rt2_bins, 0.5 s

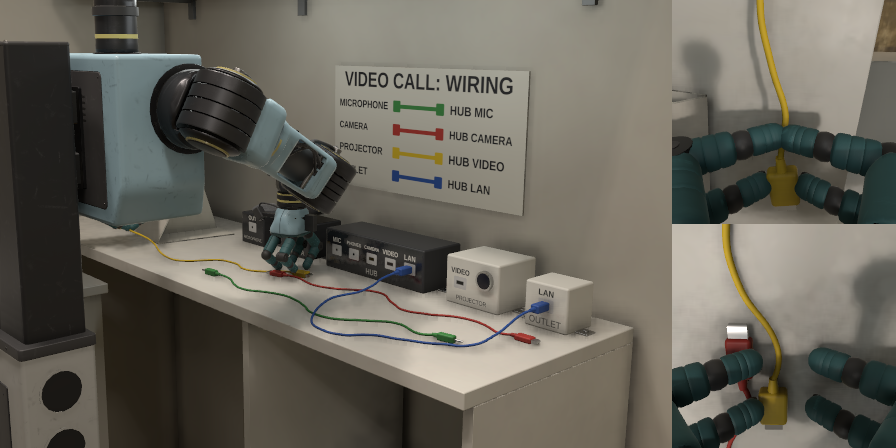R 458 111 859, -1 0 -100, 96 29 -1, 26, tips 19 -20 107, 19 22 109, -19 22 109, -19 -21 107. L 326 534 889, 0 0 -100, -100 0 0, 0, tips 19 4 108, 19 -6 110, -19 -16 108, -19 15 107. Base. Camera -564 -1172 1297, 65 73 -20, 75 -66 0

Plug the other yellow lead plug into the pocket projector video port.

0 128 128 128 128 128 128 232 128 134 128 128 123 128 128 123 128 128 128 128 128 128 128 128 128 128 254 128 128 128 128 128 128 128 128 128 128 128 128 128 128 128
